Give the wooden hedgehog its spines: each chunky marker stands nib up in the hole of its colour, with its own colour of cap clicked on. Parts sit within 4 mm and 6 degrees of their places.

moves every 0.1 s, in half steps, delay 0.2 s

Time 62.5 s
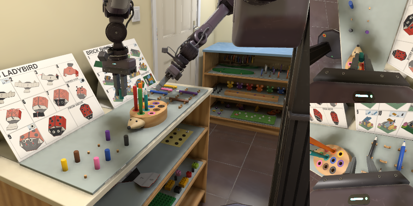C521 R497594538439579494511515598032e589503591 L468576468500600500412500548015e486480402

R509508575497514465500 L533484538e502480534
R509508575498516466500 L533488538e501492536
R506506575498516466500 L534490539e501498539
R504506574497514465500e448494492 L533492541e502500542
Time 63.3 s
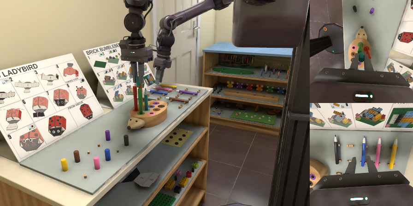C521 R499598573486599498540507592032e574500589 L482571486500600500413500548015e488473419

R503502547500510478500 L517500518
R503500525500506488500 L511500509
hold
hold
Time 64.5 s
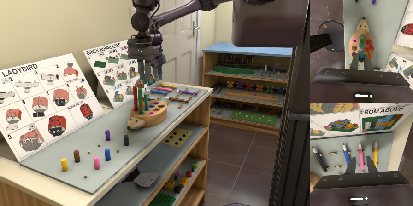C521 R499599586506600497549500587032e563500584 L486571492500600500412500548015e488473423

R509520494495500492500 L501512498
R514542490492500483500 L502524497
R512546489490500482500e435520460 L500530496
R508538491491500485500 L499530497
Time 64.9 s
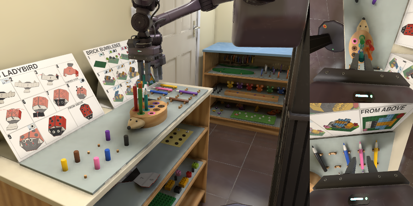C521 R501603585510599494549500587032e558503581 L486573492500600500413500548015e488475424

R507530493 L502530497
R509524494499500497468 L504528498
R509512497 L504524498
L501522498
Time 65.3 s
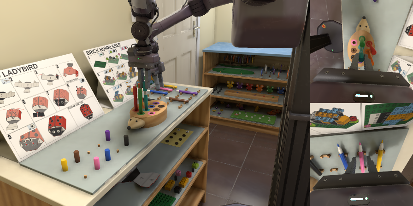C521 R502611584520597489548500587032e551506576 L486580492500600500412500548015e487479425

L501520498
L502526494
hold
hold
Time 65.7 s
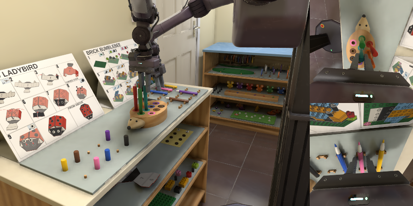C521 R503612584520597489548500587014e551507576 L486583492499600500412499548015e487481426

hold
hold
hold
hold
R498474496500498507500 L503512492
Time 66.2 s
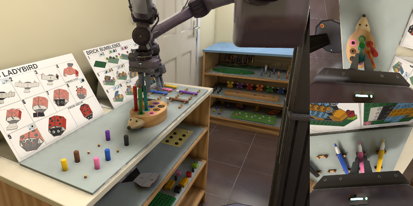C521 R503612584520597489548500587013e551507576 L486583492500600500413500549015e487481426

R497450493502494516500 L503502492500500500511e502492501
R500442486504490524500 L503500492e502492504
R502446471507488530500 Le501500503
R500454455507486533500
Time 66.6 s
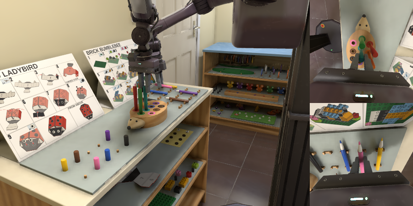C521 R502606583512599491545503589013e557503581 L486583492500600500413500549015e488480425

R496466443504484534500
R494474439504486534500 L499494497
R496476440506486535500 L499484497
R497476441506484535500 L500458493
